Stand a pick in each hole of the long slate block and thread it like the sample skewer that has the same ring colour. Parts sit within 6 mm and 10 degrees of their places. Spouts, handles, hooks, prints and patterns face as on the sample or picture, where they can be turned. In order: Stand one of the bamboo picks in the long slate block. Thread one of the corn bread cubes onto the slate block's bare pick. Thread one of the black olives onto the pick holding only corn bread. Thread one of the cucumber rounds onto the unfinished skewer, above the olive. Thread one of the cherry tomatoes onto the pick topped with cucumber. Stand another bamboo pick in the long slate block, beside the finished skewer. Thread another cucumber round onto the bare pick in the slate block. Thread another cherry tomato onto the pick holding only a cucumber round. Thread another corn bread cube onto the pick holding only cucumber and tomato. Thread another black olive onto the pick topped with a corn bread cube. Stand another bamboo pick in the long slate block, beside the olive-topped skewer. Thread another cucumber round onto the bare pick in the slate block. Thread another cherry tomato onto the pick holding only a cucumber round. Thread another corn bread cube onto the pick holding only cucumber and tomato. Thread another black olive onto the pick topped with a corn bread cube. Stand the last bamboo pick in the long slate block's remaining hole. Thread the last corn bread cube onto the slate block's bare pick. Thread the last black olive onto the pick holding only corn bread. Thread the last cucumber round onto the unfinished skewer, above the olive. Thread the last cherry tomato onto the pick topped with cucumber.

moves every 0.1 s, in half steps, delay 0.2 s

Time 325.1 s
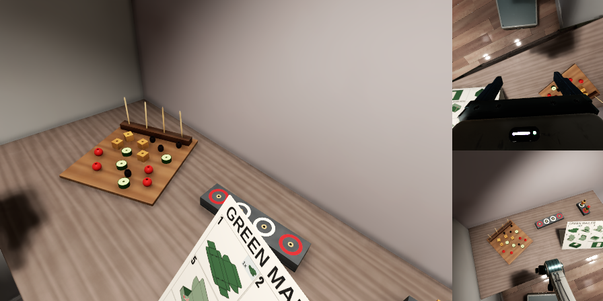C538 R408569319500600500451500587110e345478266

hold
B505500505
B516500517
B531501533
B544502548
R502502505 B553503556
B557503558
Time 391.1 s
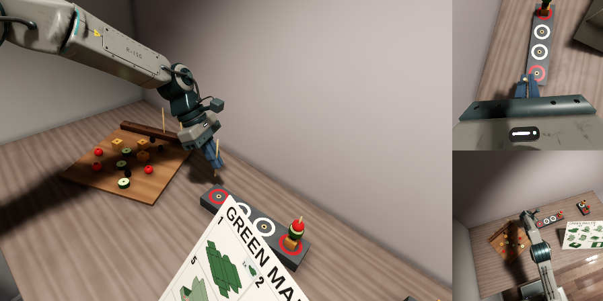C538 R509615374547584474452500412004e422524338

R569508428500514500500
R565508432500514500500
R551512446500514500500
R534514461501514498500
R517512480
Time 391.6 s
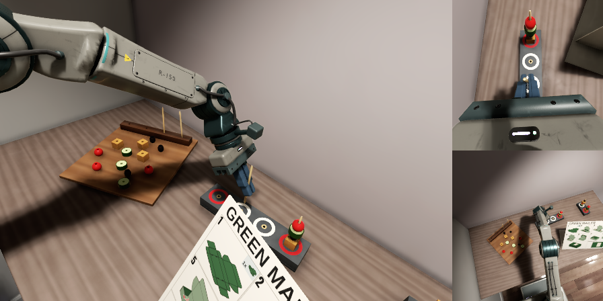C538 R527617354543585468441500419004e433532330

R505508496
R500504500
hold
hold
hold
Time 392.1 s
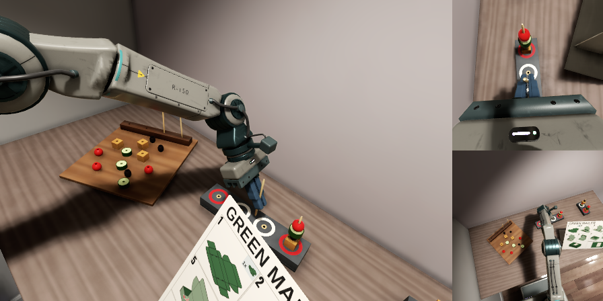C538 R530619351542584466437501422004e435535330

R510500494
R519502485
R525506479
R522510480
R515512488
R507514495
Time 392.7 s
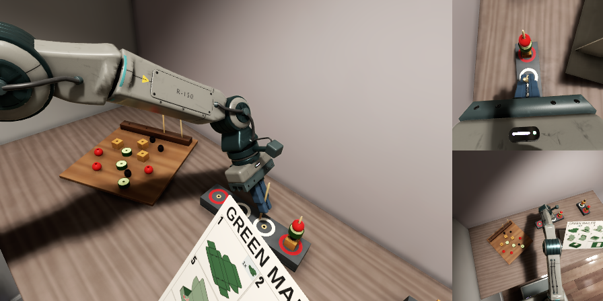C538 R534620347542584466437500422004e438538328

R504518497
R501518498
R500510500
hold
hold
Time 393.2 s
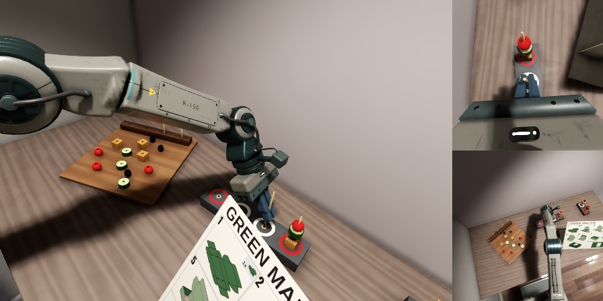C538 R536624346542584466437500422004e439540328

hold
R500516500
R500530500
R500530500
R500518500
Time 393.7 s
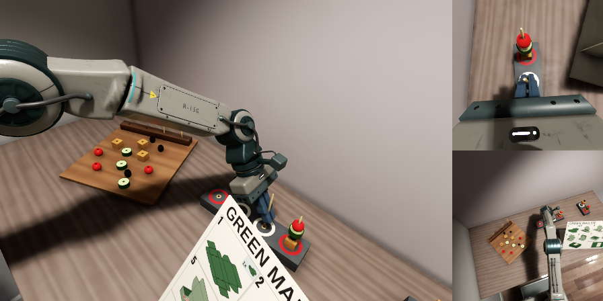C538 R535628346542584466437500422004e439542328

hold
R500506500
R500506500499500502500
hold
hold
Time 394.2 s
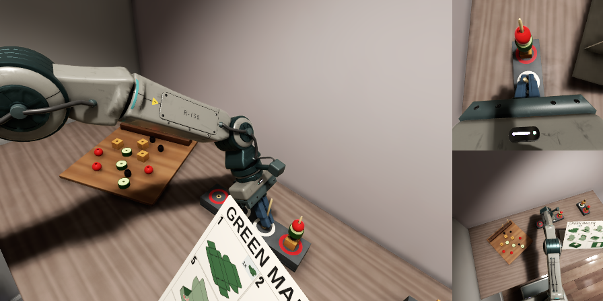C538 R536629346542584466437500422004e439543329

R500506500500500500539
R500504500
R500498500
R498494499
R498494499
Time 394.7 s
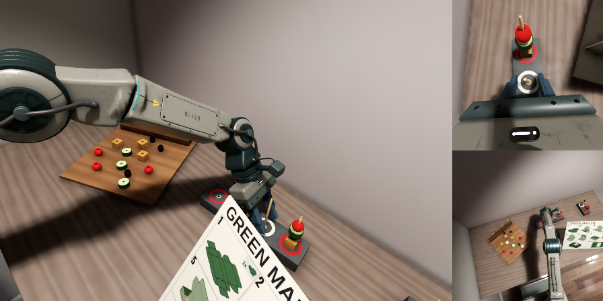C538 R535630346542584466437500422043e439544329

R497492501
R478480511500502500500
R455468521500504500500
R430470531502506501500
R413480533501506503500
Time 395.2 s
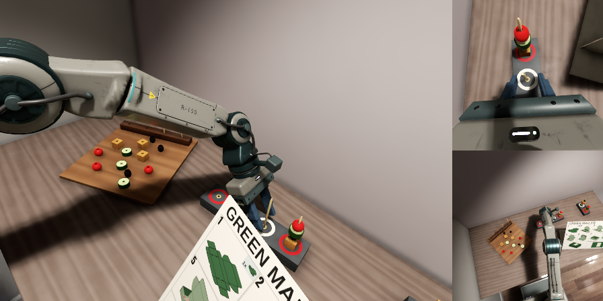C538 R529625349542584466436500423043e436538330

R403486535499508502500
R401490534499508502500
R401492534501508503500
R402494532501508503500
R402496532502508501500
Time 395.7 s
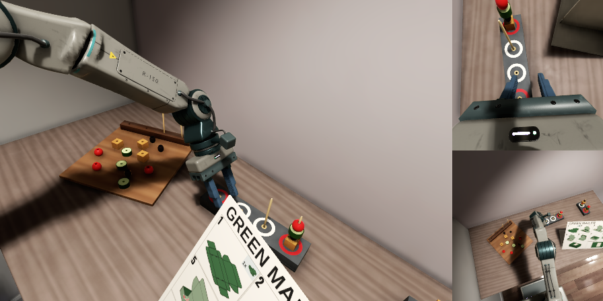C538 R503621359538585464431500428043e422523337

R399498533502508501500
R400498531501508503500
R402500532499508502500
R402500532499508502500
R399502533501508503500
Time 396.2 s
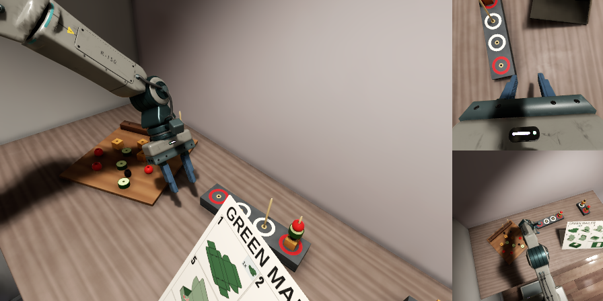C538 R479621367535585462426500432043e408515342

R400502531501506503500
R403506530501506503500
R405508531502508501500
R413508529502508501500
R430512522499508502500
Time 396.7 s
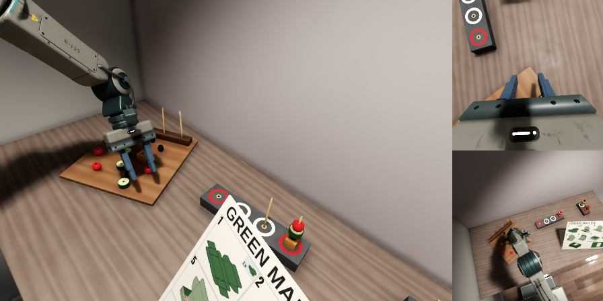C538 R450622377532586461421501438043e396511346

R451516515499508502500
R476516508
R492510503
R500506500
hold
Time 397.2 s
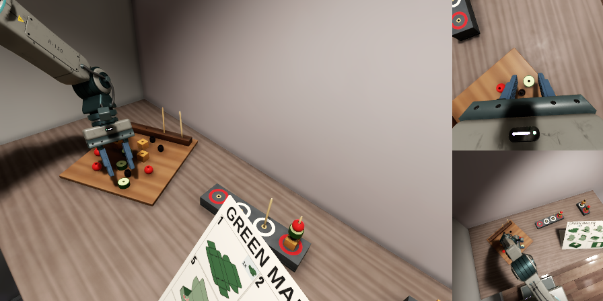C538 R441625380529586459419500441043e392512350

hold
hold
R500518500
R500536500
R500546500
R500542500
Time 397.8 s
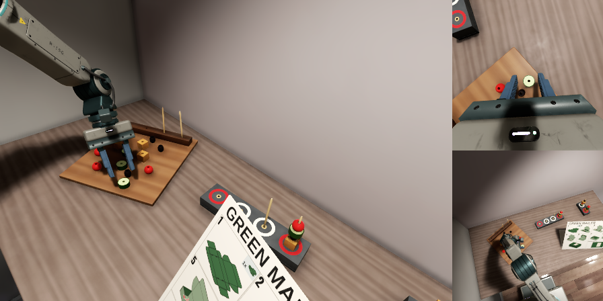C538 R441628380529586459419500441043e393514351

R500532500
R502520501
hold
hold
R500500500502500501481
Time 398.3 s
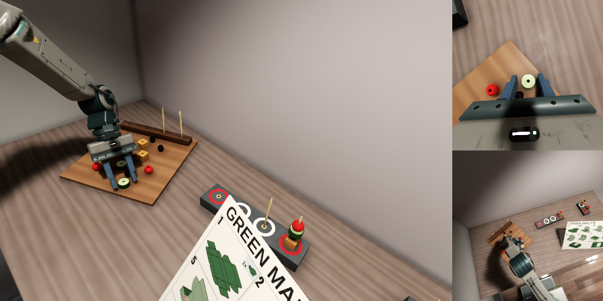C538 R441637380529586459419500441043e394519354

hold
R500500500500500500500
hold
hold
hold
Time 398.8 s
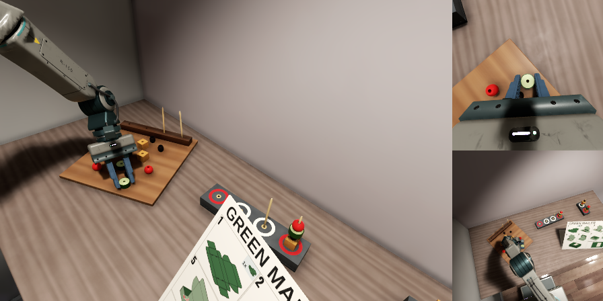C538 R441637380529587459419500441028e394519354

R504476497
R512454495500498500500
R539444486500496500500
R568448479500494500500
R586452473500494500500
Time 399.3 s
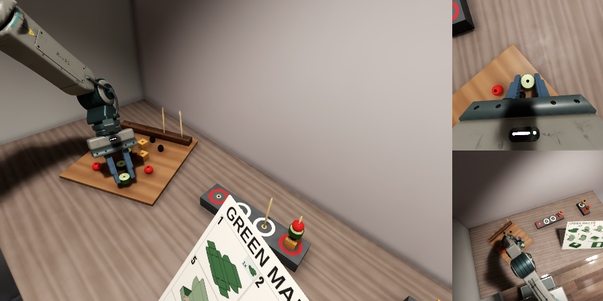C538 R444629379530587460420500440028e395514350

R592456471500492500500
R593460470500492500500
R596462471501492498500
R597464470501492498500
R597466470500492500500
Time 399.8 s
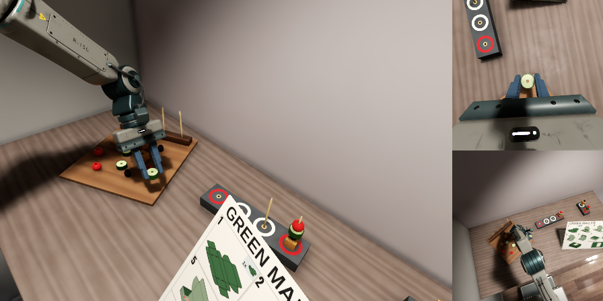C538 R472616370533587463425500434028e404511342

R597466470498492499500
R597468470498492499500
R596470471501492498500
R597472470501494498500
R597472470500494500500
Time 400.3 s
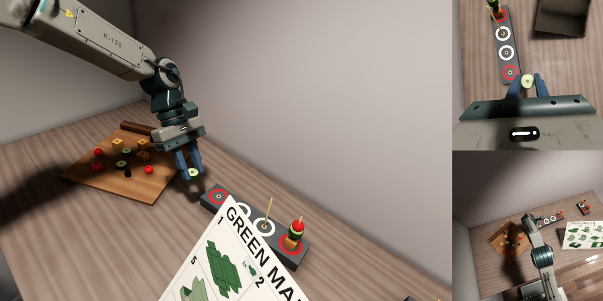C538 R495609363535587464429500429028e416514335

R599474471500492500500
R596478471501492498500
R589482472501492498500
R572490479501492498500
R551498484500492500500
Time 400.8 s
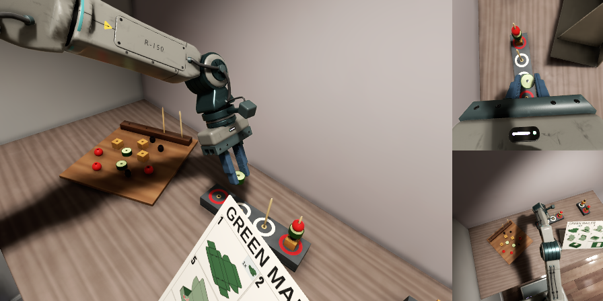C538 R523602354537587467434500424028e429523329

R527504492
R508508497
hold
R499502502
hold
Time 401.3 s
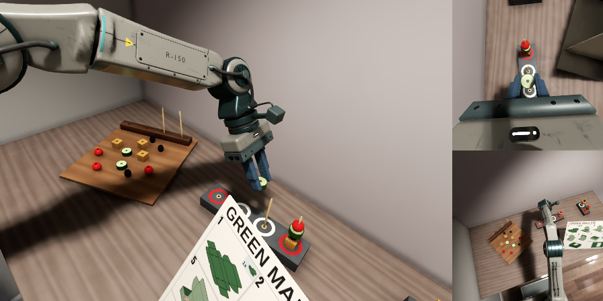C538 R528603352538587468437500423028e433528327

hold
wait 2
R513500489
R526502480
R531506476
R528508476
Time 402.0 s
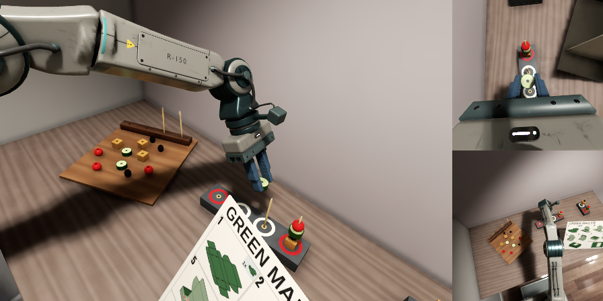C538 R531603350538587468437500423028e434529326

R519512485
R510514494
R504516497
R499520497
R498530499
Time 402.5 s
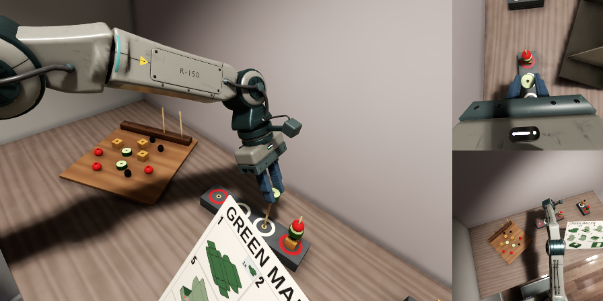C538 R535607347538587468437500423028e437533325

R500538500
R500546500
R500550500
R498550499
R500550500500498500500
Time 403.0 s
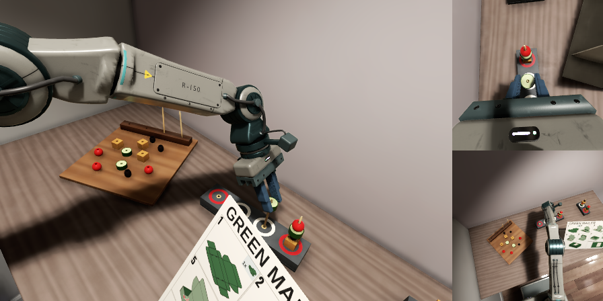C538 R535617346539587468437500423028e439537326

R499548502
R499550502
R499550502
R500548500
R500538500
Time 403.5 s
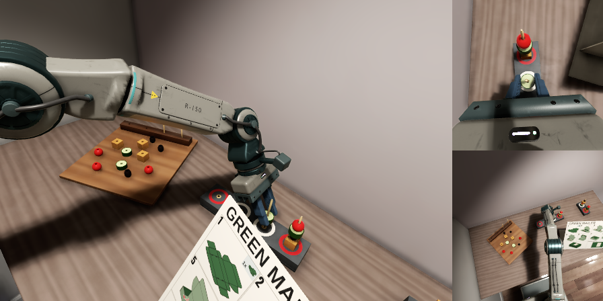C538 R535627346539586468437500422028e440542327

R500526500
hold
R500508500
hold
hold
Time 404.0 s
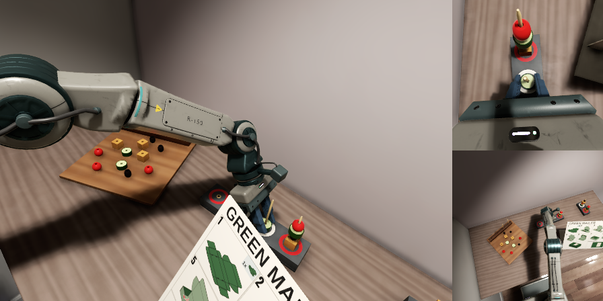C538 R535632346539587469437500422028e441545328

R500504500500500500515
R500502500
R500500500
R499496502
R499494502
R496490503
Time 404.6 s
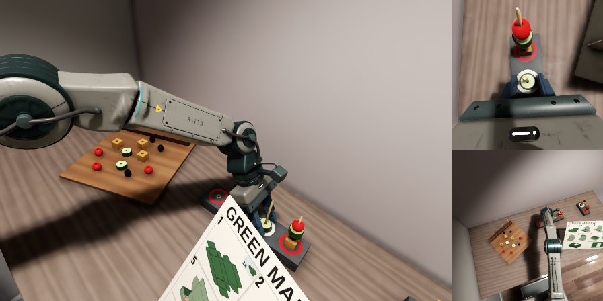C538 R535632346539587468437500422043e441545328

R477478513
R456468529
R431468545
R415476550
R407482553
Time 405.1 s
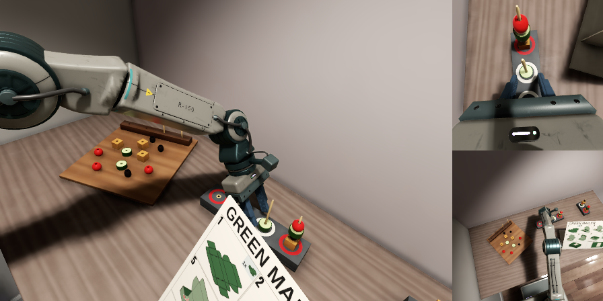C538 R524626354539586469437500422043e435536331

R406486555
R406490555
R407492553
R407492553
R406494555
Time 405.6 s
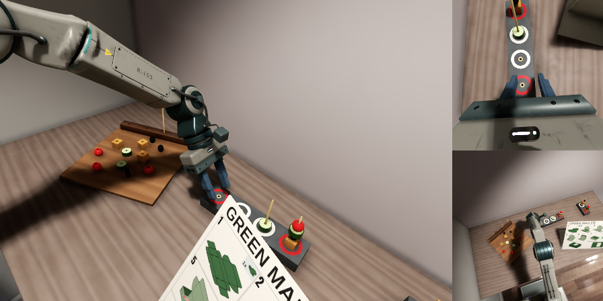C538 R501623367540586469437500422043e420523339

R406496555
R406496555
R405498552
R407500553
R410504552
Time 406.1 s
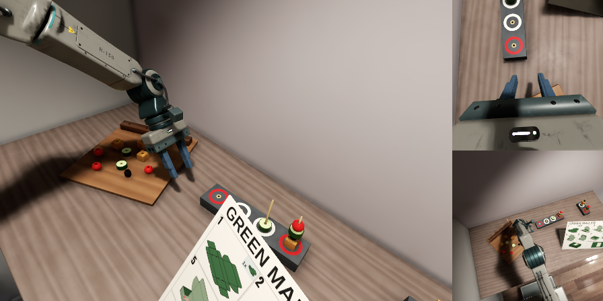C538 R473621384540586469437500422043e406518346

R414508548
R432510539
R452514527
R476514515
R493512505
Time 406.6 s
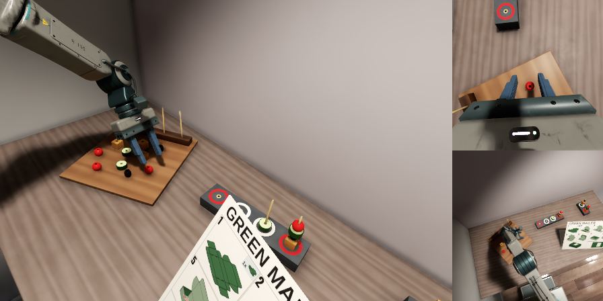C538 R456624394539586469437500422043e397518353

hold
hold
hold
R500518500
R500538500
